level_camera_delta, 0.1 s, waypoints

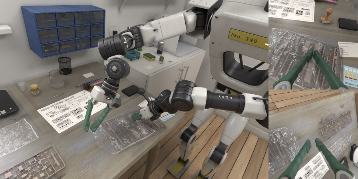R -110 506 475, -35 87 -34, -75 -48 -46, 17. L 75 588 642, -43 79 44, 71 0 70, 1. Camera 630, 7 55 83, 99 -12 0

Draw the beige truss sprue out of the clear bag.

R491493546506488496500 L500500500500500500499
